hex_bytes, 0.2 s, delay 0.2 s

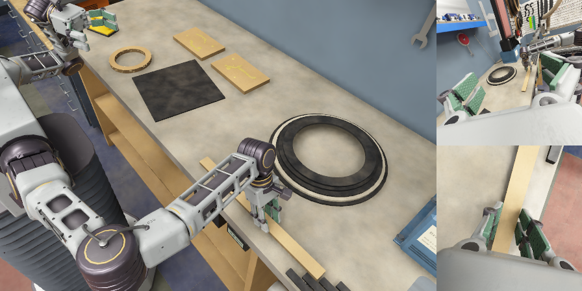R 136 831 437, 19 95 -26, -78 -1 -63, 35. L -330 477 831, 88 7 -46, -46 -1 -89, 112. Camera 861, 0 76 65, 100 0 0

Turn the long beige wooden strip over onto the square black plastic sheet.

8068037DE800800800C797F67DC7E57FE7FA7DE000
